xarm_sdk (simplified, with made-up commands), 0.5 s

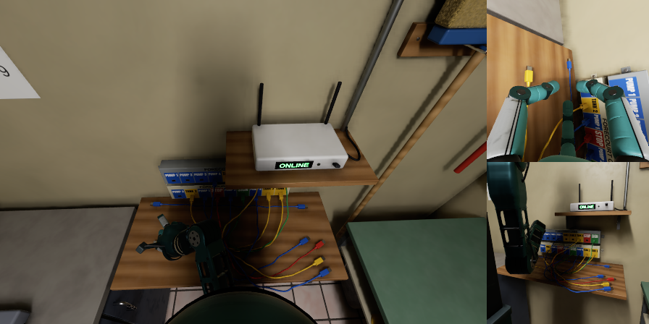R 438 248 1021, 66 53 -52, 75 -51 43, 33, tips 0 -25 153, 21 12 153, -22 12 152. Base. Camera 110 -2 1678, 68 -2 -73, -3 -100 0
arm.set_servo_cartesian([438.1, 247.8, 1021.4, 140.6, -47.3, 86.9])
arm.set_gripper_position(188)
arm.move_thumb(0.0, -24.6, 152.6)
arm.move_index(21.1, 12.2, 152.5)
arm.move_middle(-21.6, 12.5, 152.1)
base.move(0.0, 0.0, 0.0)

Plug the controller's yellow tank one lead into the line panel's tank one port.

arm.set_servo_cartesian([421.1, 255.8, 957.8, 150.0, -40.5, 97.7])
arm.move_thumb(0.0, -24.7, 152.6)
arm.move_index(21.1, 12.4, 152.5)
arm.move_middle(-21.8, 12.3, 152.1)
